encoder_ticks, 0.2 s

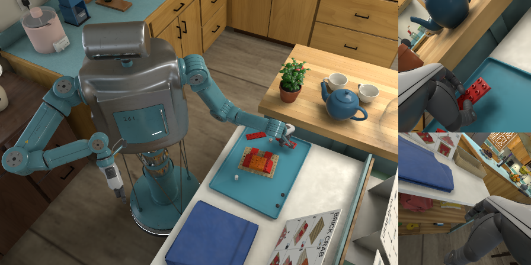R joints 71 45 -90 144 -151 92 -93, 352 -122 983, 0 0 -100, 99 16 0, 54, tips 15 0 124, 16 95 125, 6 43 74. L joints -3 19 44 103 -20 -106 79, 188 622 860, -2 2 -100, 63 -78 -3, 8, tips 18 -31 106, 18 -62 108, 6 -45 63. Torso joints 365. Base. Camera 1050 115 2130, -62 8 -78, 19 98 -6
2853,2560,1030,3686,334,3099,988,54,15,0,124,16,95,125,6,43,74,2013,2263,2544,3221,1819,837,2952,8,18,-31,106,18,-62,108,6,-45,63,365,0,0,2048

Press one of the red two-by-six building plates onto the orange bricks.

2853,2560,1029,3686,334,3099,989,55,15,-1,124,16,95,125,6,43,74,1953,2247,2530,3293,1865,892,2878,0,18,-34,104,19,-58,106,6,-45,64,366,0,0,2048
